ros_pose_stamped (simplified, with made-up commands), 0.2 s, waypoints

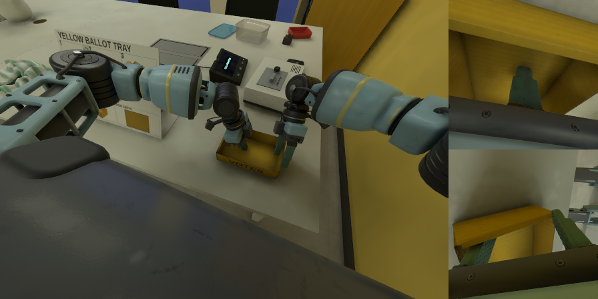R 492 -48 801, -56 -9 -82, -79 -24 56, 79. L 506 79 766, 4 -34 -94, 100 7 2, 0. Camera 197 27 1230, 49 21 -85, 40 -92 0
right_pose: {position: {x: 0.4918, y: -0.0480, z: 0.8007}, orientation: {x: 0.761, y: -0.577, z: -0.207, w: 0.213}}
right_gripper: {position: 0.0794}
left_pose: {position: {x: 0.5060, y: 0.0794, z: 0.7663}, orientation: {x: 0.673, y: 0.718, z: -0.112, w: 0.135}}
left_gripper: {position: 0.0000}

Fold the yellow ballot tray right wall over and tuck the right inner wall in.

right_pose: {position: {x: 0.4943, y: -0.0534, z: 0.7867}, orientation: {x: 0.758, y: -0.591, z: -0.179, w: 0.210}}
right_gripper: {position: 0.0771}
left_pose: {position: {x: 0.5047, y: 0.0877, z: 0.7503}, orientation: {x: 0.673, y: 0.723, z: -0.104, w: 0.114}}
